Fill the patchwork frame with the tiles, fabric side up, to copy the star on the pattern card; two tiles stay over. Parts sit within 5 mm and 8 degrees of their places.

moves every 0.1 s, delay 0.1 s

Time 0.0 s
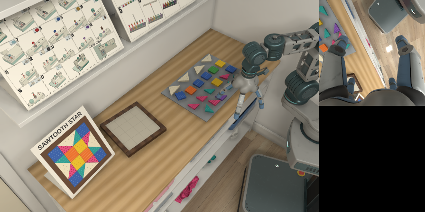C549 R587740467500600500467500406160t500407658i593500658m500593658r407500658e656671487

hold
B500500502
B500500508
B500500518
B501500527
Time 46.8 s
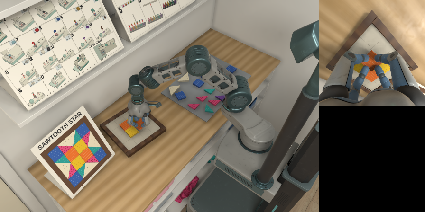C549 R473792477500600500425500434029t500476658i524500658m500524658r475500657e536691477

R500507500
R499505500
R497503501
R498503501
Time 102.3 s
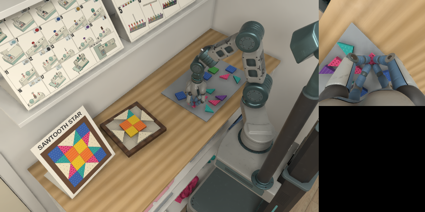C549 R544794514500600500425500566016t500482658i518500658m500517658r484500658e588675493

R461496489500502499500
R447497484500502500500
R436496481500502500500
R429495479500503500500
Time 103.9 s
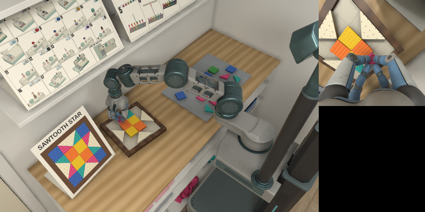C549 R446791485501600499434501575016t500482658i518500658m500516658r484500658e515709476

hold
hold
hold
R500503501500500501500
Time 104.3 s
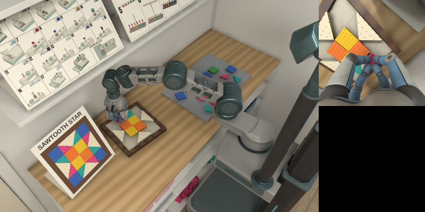C549 R445791485501600500434501575016t500482658i518500658m500516658r484500658e514710476

R500506500
R500508500
R500507500
R502505501
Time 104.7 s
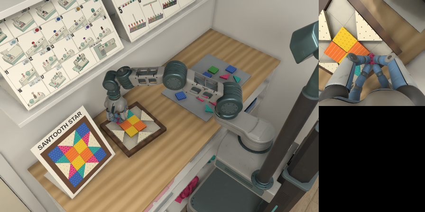C549 R445793485500600500434500575016t500482658i518500658m500516658r484500658e514710476

R504503502
R503503501
R501503501
R500502500
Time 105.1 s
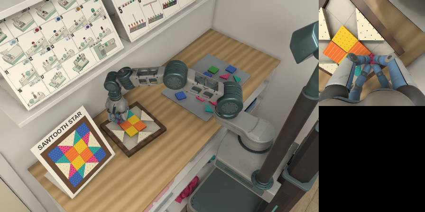C549 R446795486500600500434500575016t500482658i518500658m500516658r484500658e515710476

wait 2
Ri493500497m500496498r506500497
Rt500502499i497500498m500499499r502500498
Rt500498499i501500499m500503500r497500499
Rt500497499i503500499m500505500r495500499
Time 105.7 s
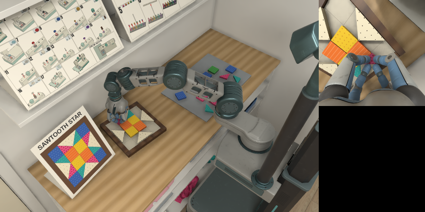C549 R446795486500600500434500575016t500481658i518500658m500517657r484500658e515710476

Rr494500500
Rr496500500
Rr499500500
hold
hold
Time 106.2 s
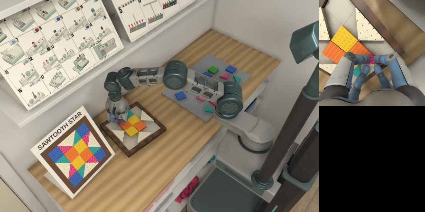C549 R446795486500600500434500575024t500479657i521500657m500521658r478500657e515710476

R502495501t500496500i504500500m500504500r496500500
R505490502
R512489506
R521491510500499500500
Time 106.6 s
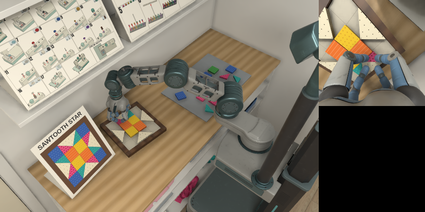C549 R447793486500600500434500575030t500475657i524500657m500524658r476500657e516709477

R535494518i501500500e529478517
R546496523500498500500
R556498528500497500500
R561499529500497499500
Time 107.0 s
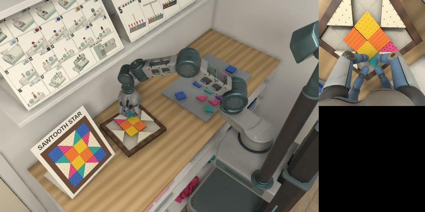C549 R464791495499600500432499573032t500475657i525500657m500525658r475500657e528699483

R565499531500497499500
R566500532499497499500
R567500532499497499500
R566500532500497499500
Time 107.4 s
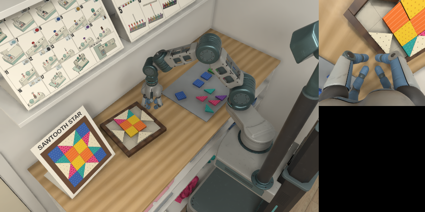C549 R492791508499600500429499570032t500475657i525500657m500525658r475500657e548687491

R566500532500497499500
R566500532500497499500
R566500532499497499500
R566499532500497499500e546493511
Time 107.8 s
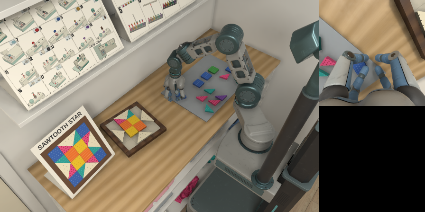C549 R521791521499600500425499566032t500475657i525500657m500525658r475500657e569680497

R566500532500497499500e545495510
R566500532500497499500e542496508
R565500532500497499500
R565500532500497499500
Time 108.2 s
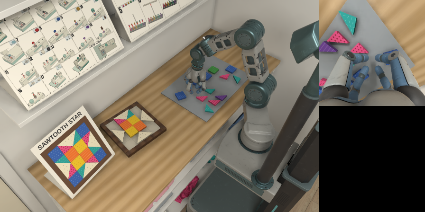C549 R549791535499600500422499563032t500475657i525500657m500525658r475500657e589677501

R566500533500497499500
R566500533500497500500
R565500532500498500500
R565500531500498499500
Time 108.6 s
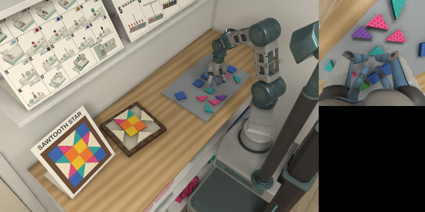C549 R578791549499600500419499559032t500475657i525500657m500525658r475500657e605677504

R561502529500497499500
R556504527501497499500
R546505523501498500500
R535505517
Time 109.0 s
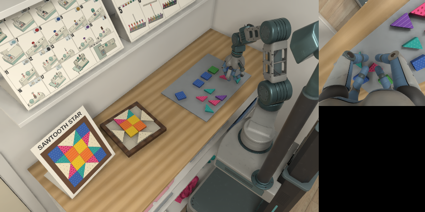C549 R603792561500600500417500556032t500475657i525500657m500525658r475500657e617679508

R522504511500499499500
R511503506
R504501502
hold
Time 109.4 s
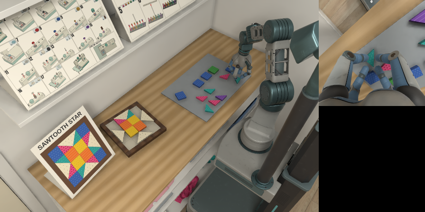C549 R612793565500600500416500555032t500475657i525500657m500525658r475500657e622681512

R500500500
hold
hold
hold
R499507500
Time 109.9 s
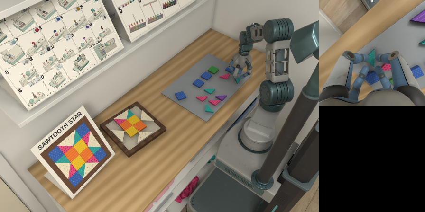C549 R612793565500600500416500555032t500475657i525500657m500525658r475500657e622681512

R499514501
R499514501
R500509501
R500505499
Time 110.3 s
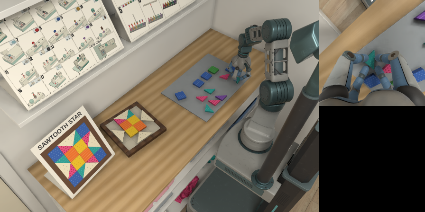C549 R612798566500600500416500555032t500475657i525500657m500525658r475500657e621683515

hold
hold
hold
Rt500504500i495500500m500495500r505500500
hold
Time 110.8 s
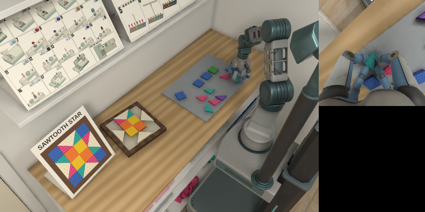C549 R612799565500600500416500555032t500475657i525500657m500525658r475500657e621683515

Rt500504500m500495500r505500500
Rt500499500i495500500m500495500r499500500
Ri495500500m500495500r499500500
Ri495500500m500494500
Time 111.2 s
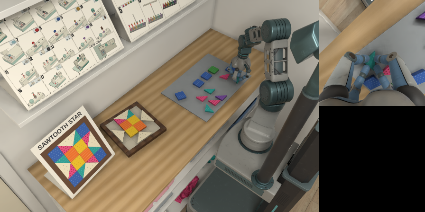C549 R612799565500600500416500555023t500478657i520500657m500520658r478500658e621683515

Ri495500500m500494500
Ri495500500m500494499
Ri495500500m500493499
Ri494500500m500498499
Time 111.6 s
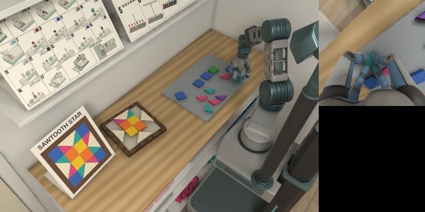C549 R611799565500600500416500555020t500476657i515500658m500515658r477500658e621683515

Rt500502500i496500498m500496498r504500499
Rt500503499i495500497m500494497r506500498
R501501501
hold
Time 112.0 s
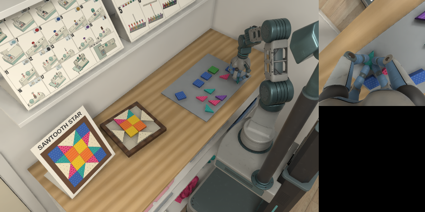C549 R611799565500600500416500555016t500477657i513500658m500513658r479500657e621683515

hold
R501492500e505498494
R500484500
R496483497500499500500i497500498m500496498
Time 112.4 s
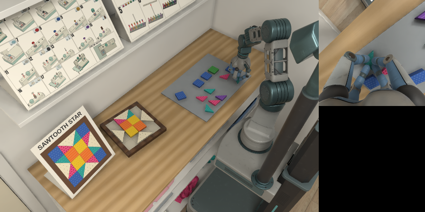C549 R611798566500600500416500555015t500478657i512500657m500512657r480500657e622683514

R488488494500497500500
R478493488500495500500
R467496481500493500500
R454498475500490500500
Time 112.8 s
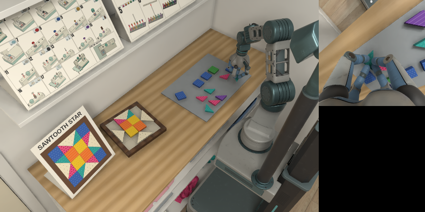C549 R607792563500600500414500551015t500478657i512500657m500512657r480500657e620680510

R446500470500488500500
R440500466499487500500
R437500464499486500500
R436500464499486500500
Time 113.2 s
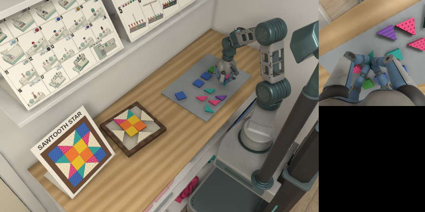C549 R584792550500600500407500536015t500478657i512500657m500512657r480500657e610677504

R436500464500486501500
R436500464500485501500
R436500464500485500500e466504492
R436500464499486500500
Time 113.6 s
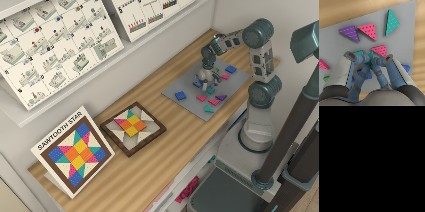C549 R557792535500600501401500515015t500478657i512500657m500512657r480500657e595676500

R437500463499486501500
R436499464500486501500
R436497464500486500500
R436495464500485500500
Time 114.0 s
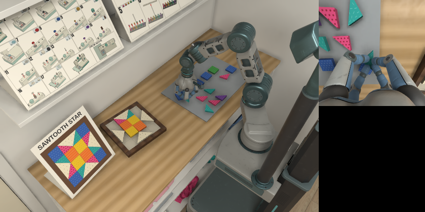C549 R529792519500600500400500494015t500478657i512500657m500512657r480500657e578679497

R436495464500485501500
R437497464500486501500
R437498464500486500500
R436499464500486500500
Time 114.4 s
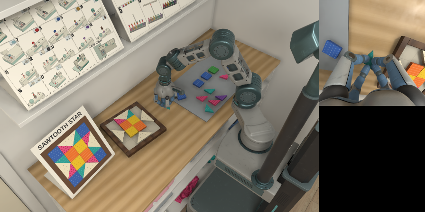C549 R501790504500600500404500473015t500478657i512500657m500512657r480500657e559684491

R436500464500486501500e454524482
R436501464500486501500
R438501465500486501500
R440501466500486501500
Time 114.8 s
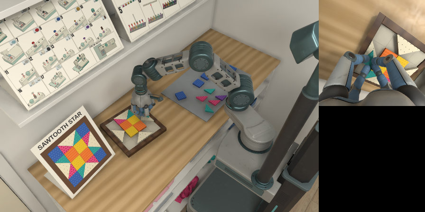C549 R473789489501600500412501453015t500478657i512500657m500512657r480500657e538694483

R446502470500488501500
R456502476500490501500
R466502481500492502500
R478502488
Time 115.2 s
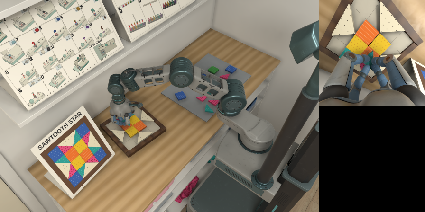C549 R450790475501600500422501437015t500478657i512500657m500512657r480500657e519706473

R488501494501498501500
hold
hold
R500500501500500501500
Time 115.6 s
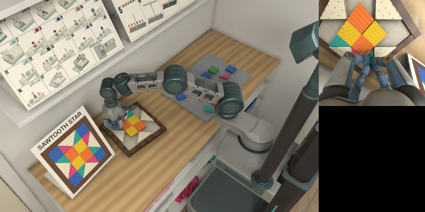C549 R444791472500600500425500434015t500478657i512500657m500512657r480500657e514711469

hold
R500501500
R500504500
R500507500
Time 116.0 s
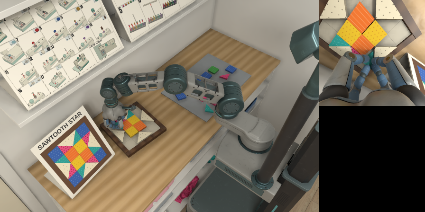C549 R444791472500600500425500434015t500478657i512500657m500512657r480500657e514710470

R500508500
R501507500
R503505499
R504503498
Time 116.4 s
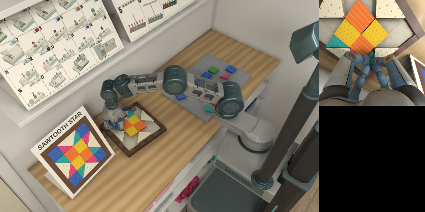C549 R444794472500600500425500434015t500478657i512500657m500512657r480500657e514711470

R503502498
R501502499
hold
hold
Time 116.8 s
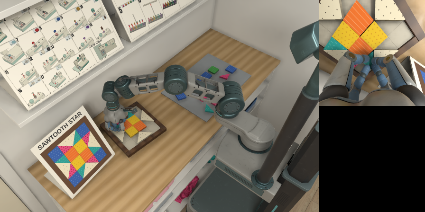C549 R445795471500600500425500434015t500478657i512500657m500512657r480500657e515711470

hold
Ri499500499m500498499r502500499
Rt500499500i504500500m500504499r500500499
Rt500498500i510500501m500510500r497500500
Rt500498501i512500501m500512501r496500501
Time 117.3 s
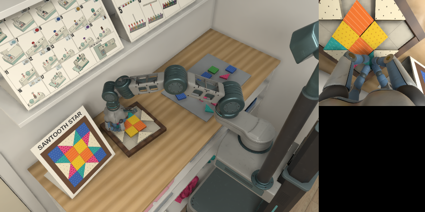C549 R445795471500600500425500434017t500478657i513500656m500513657r480500656e515711470

hold
hold
Rm500502500
hold
hold
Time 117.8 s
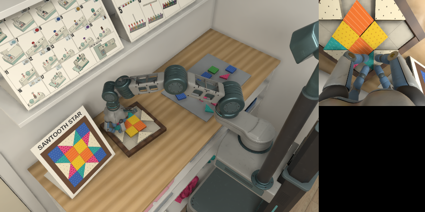C549 R445795471500600500425500434029t500476658i524500657m500524658r476500658e515711470

R501494501t500499500i501500500m500501500r498500500
R504489502500501500500
R513489507500505500500m500501500
R523492512500509500500
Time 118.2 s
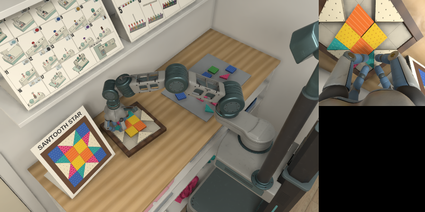C549 R446793472499600500424500435031t500475658i525500657m500525658r475500658e516709470

R536494519500513499500
R548496524499517499500e538473522
R558498530499521500500e546473526
R564498534500524500500
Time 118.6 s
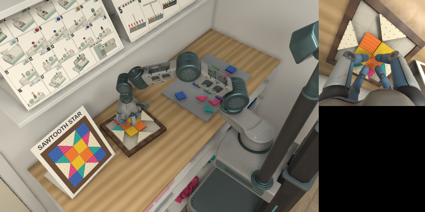C549 R463791481499600500412500453031t500475658i525500657m500525658r474500658e528699476

R567499534500525499500
R568500534499525499500
R569500536499525499500
R569499536499525499500
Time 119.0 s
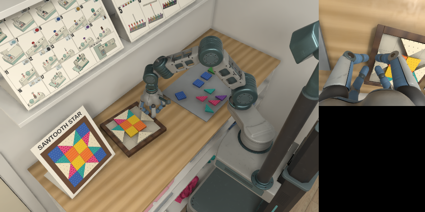C549 R492791496499600500401499489031t500475658i525500657m500525658r474500658e550687486

R568499535499525499500
R568500535500525499500
R568500535500525499500
R567501535500525499500
